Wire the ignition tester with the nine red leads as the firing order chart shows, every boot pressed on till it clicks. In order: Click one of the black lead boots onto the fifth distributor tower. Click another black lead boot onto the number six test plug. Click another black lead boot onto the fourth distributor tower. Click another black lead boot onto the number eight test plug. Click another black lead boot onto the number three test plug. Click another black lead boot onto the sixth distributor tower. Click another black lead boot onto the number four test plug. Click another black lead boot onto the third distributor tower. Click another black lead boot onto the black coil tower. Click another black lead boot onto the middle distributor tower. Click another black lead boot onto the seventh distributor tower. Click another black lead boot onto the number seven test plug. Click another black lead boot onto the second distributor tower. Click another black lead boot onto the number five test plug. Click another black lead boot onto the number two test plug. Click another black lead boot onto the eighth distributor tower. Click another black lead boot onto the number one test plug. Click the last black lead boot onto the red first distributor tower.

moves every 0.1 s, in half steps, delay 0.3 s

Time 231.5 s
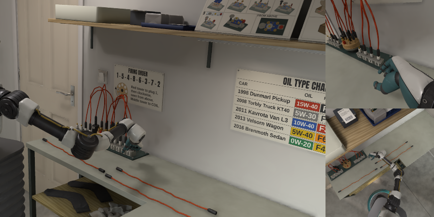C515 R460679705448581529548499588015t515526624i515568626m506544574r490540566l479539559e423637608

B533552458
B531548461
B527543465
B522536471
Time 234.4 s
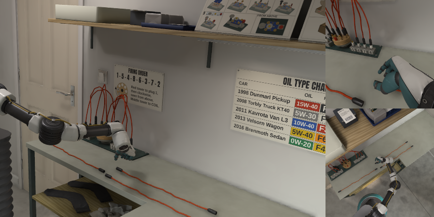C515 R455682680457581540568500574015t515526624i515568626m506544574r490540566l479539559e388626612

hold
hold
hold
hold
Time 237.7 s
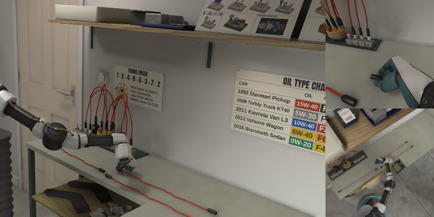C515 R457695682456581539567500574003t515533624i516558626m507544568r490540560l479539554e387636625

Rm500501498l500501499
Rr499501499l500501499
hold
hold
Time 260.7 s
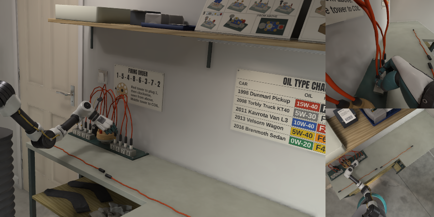C515 R439671755545575548573500432002t515535624i515559626m507545562r490543556l478542551e355664688

R496500499496500499500
R496506501492500498500
R495512503490500498500
R498516501493500496500
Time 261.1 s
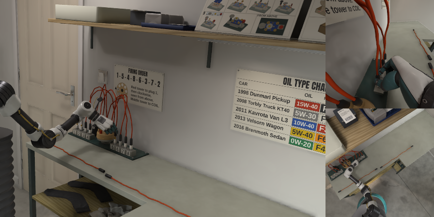C515 R439671755545575548573500432002t515535624i515560626m507545562r490543556l478542550e355664688

R498514501495500495500
R496512501495500495500
R494510500t502521492i504477491l500499501
Rt502525490i505473489
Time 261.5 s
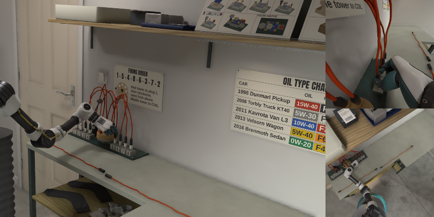C515 R439673755547577544573494432002t516535624i515560626m507545562r490543556l478542550e354664689

Rt502528488i506470486
Rt503531485i507467483l501500500
Rt503534483i507464481
Rt503535482i508463479
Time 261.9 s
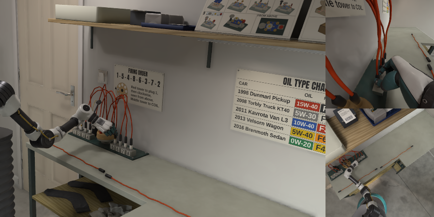C515 R439674755548576543573492432002t517535624i516560626m507545562r489543556l477542551e353664689

hold
R496506501498500500500
R495510503497500497500
R493516504493500496500
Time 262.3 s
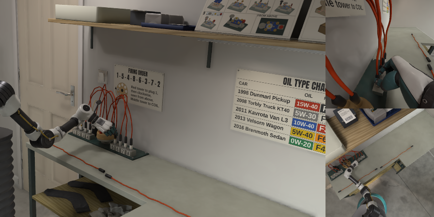C515 R439674755548576543573492432001t517536624i516559626m507545562r489543556l478542551e353664689

R493524504493500496500
R493530504493500496500
R493534502
R495536503496500501500
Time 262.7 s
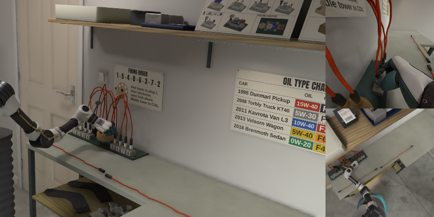C515 R439675756551576540573487432001t517537624i516560626m507545562r489543556l478542551e352664690

hold
hold
hold
hold
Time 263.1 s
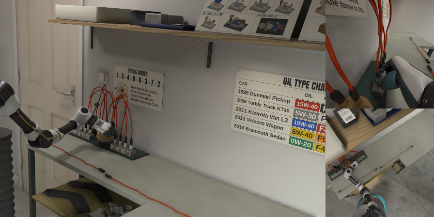C515 R438677756554575539572483432000t518539623i516562627m507545562r489543556l478542551e351665690

R498516501500500506500
R498506500502500509500
R499498498503498511500
R499490498506498510500
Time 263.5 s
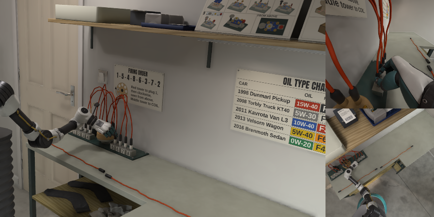C515 R438677756554575539572483432000t518539623i516562627m507545562r489543556l478542551e351665690

R497490497
hold
Rt503527488i507467485
hold
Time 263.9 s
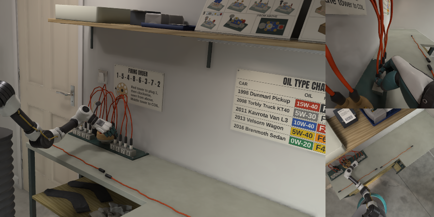C515 R439676756549577541573489433000t517538623i515561626m507545562r489543556l478542551e352665690

R496492499t503530485i507464482
Rt504534482i508461479
R498496500
R500496500t502518493i504479492
Rt500499500i499500500
Rt500498500i499502500
Rt500496500i499504500
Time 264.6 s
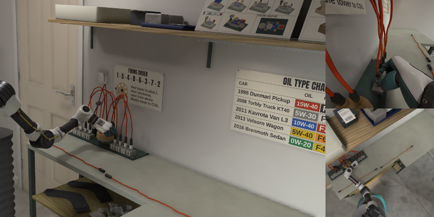C515 R439676755549577541573490432001t517537624i516561626m507545562r489543556l478542551e352665690

Rt500492500i500507499m500500502r500499502l500499501
Rt499492500i500505499m500497504r500498505l501497503
Rt499495500i500502499m500499505r500499504l501498505
Rt499499500i500499499m500498508r500498506
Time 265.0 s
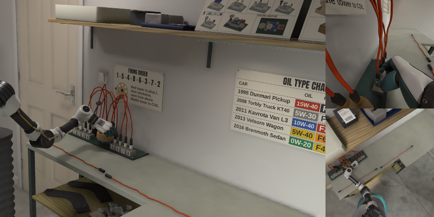C515 R439676756549577542573490433006t517533624i515564627m507545562r489543556l478542551e352664690

R495496497m500500503r500499505l500500502
R493494494i500498500m500500502r500499504l500500502
R486488490m500500502
R479482484r500500502l501500502
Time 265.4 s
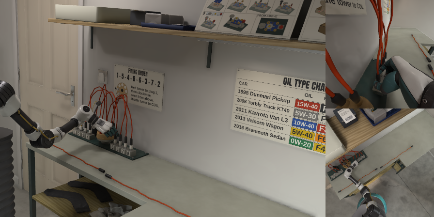C515 R439676756549577542573490433013t516527624i515567625m507543570r490541562l478539556e353664690

R468474473t500498500i500501500
R456466462500496500500m499500502l501500502
R457466460500486502500m499501502
R469476467498472501500l500500501
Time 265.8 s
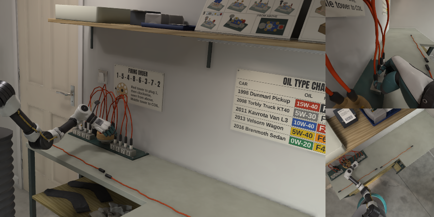C515 R436674753549577542573490433012t515528624i515566625m507542572r490540566l479539558e352666688

R483484477498464501500m500501501
R490490483498458501500
R492490483498458501500
R492492483498456501500
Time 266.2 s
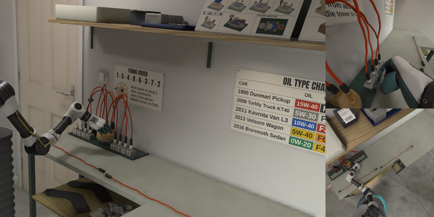C515 R429669747543577547581490442015t515526624i515568625m506543574r490540566l479539559e350671680

R491494485500458502500
R491496485500458502500
R493498486498458501500
R495498486498458501500
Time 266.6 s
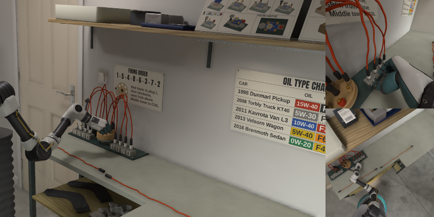C515 R427668744527579556594490468015t515526624i515568625m506543574r490540566l478539559e356672665

R499500487497458503500
R499502487497458503500
R499504489499458504500
R500504492500456502500
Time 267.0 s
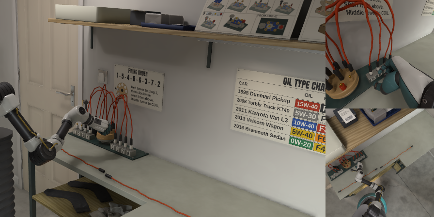C515 R426668742509580560600491496015t515526624i515568625m506543574r490540566l478539559e367667647

R502504492500458502500
R504506493498458501500
R504508493498458501500
R504508493498456501500
